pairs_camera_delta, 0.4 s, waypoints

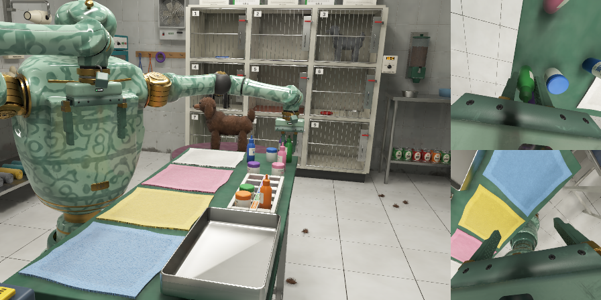R -291 -31 899, -3 97 24, -75 14 -65, 110. L 255 -6 1601, -2 97 23, -98 -7 21, 31. Base. Camera 430, 3 -97 -24

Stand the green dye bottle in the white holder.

R: position x=+0 y=+0 z=+0 | L: position x=-1 y=-105 z=-34 rotation rx=-0.2 ry=+0.2 rz=+0.3 grip=-3 | base forward=+0 left=+0 turn_left=+0.0
